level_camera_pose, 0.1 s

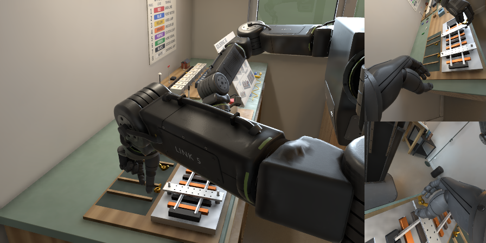R 129 449 760, 0 100 -3, 31 -3 -95, 37, tips 13 14 105, 20 64 105, 6 64 105, -9 33 56, -18 33 50. L -64 342 489, 0 100 -1, 31 -1 -95, 16, tips 13 -25 105, 20 -53 105, 5 -53 105, -9 -34 55, -18 -33 50. Base. Camera 514, 0 41 91, 100 0 0
R532612440500600497531497405037t500500500i500500500m500500500r500500500l500500500 L484585372500600499531499405016t500500500i500500500m500500500r500500500l500500500 B500500500

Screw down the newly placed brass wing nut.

R534612439499600498531498405036 Lr500500499
